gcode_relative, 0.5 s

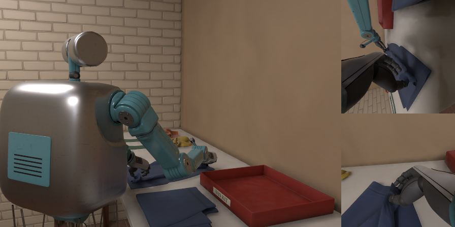R 702 -292 48, 60 55 -58, 67 -74 -1, 32, tips 15 22 124, 22 70 127, 4 70 127. L 370 -74 52, 51 47 -72, -68 74 0, 32, tips 16 -25 124, 21 -72 125, 3 -71 126. Base. Camera -742 -729 520, 91 40 -14, 40 -91 1

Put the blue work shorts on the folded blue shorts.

T1 G91 G1 X-1.8 Y-1.1 Z1.2 A0.0 B0.0 C0.5 S45.7
T1 M100 (thumb) -0.6 1.5 -0.4
T2 G91 G1 X-1.3 Y-1.4 Z1.2 A0.0 B0.0 C0.0 S46.0
T2 M100 (thumb) 0.0 -1.1 -0.4
T2 M100 (middle) 0.6 1.1 -0.1
